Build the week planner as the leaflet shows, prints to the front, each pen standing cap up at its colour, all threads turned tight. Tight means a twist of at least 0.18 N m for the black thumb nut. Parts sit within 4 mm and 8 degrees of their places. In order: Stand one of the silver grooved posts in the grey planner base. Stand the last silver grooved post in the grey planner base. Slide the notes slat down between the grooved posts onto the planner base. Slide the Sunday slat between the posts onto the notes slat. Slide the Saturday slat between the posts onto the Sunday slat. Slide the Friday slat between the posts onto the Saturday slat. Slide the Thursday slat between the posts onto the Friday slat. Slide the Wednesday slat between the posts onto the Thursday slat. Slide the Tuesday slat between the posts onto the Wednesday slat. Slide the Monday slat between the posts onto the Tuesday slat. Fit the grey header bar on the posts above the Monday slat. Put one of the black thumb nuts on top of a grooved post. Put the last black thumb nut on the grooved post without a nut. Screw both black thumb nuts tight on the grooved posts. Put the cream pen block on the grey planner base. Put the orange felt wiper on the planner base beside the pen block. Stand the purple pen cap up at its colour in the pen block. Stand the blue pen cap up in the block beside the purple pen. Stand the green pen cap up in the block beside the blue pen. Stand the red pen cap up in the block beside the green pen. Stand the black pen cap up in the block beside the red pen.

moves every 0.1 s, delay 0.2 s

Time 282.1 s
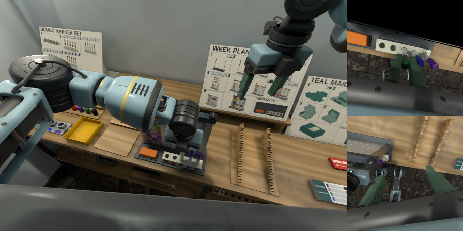C548 R556566326501600500599499513080e616525281 L508623318505598517597500474016e432548314 E504548

L500514499501501500500
L500513500e501504500
L500508500
hold
hold
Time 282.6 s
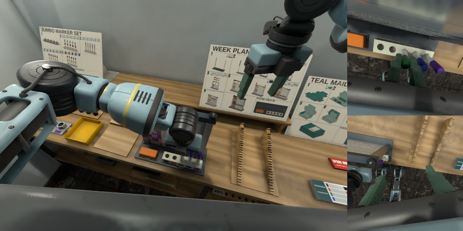C548 R556566326501600500599499513080e616525281 L508630318505598517596500474016e433551314 E504548

L500500500500500500510
L500500500500500500508
hold
hold
L500498500
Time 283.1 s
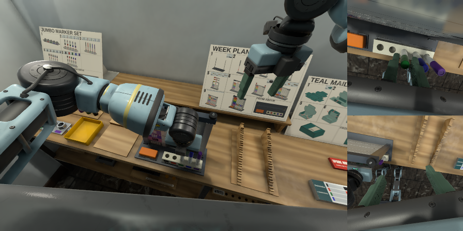C548 R556566326501600500599499513080e616525281 L508630318505598518596500474024e433551314 E504548

L500489500
L499480499
L496477492
L492478486500500500508
L483480486
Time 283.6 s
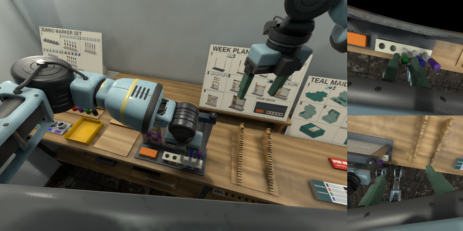C548 R556566326501600500599499513080e616525281 L507622316505598518596500474024e431548314 E504548

L472483489e473486496
L459490500499500500500e459488493
L448496510e447493488
L440499516e439497481
L437498519e438497474
